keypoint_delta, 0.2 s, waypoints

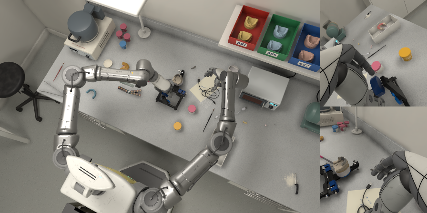R 116 1430 598, -44 88 -14, -22 5 97, 82, tips 11 2 134, 25 100 136, 7 100 135, -11 100 132. L -142 1420 538, -1 100 0, -88 -1 47, 35, tips 13 -15 134, 16 -86 136, 7 -47 80, -11 -43 71. Base. Camera 1599, -11 95 31, 99 12 0

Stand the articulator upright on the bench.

R500500500502500495500500504t500500500i500500500m500500500r500500500 L501506500497500502504500498t500500500i500500500m500500500r500500500 B500500500
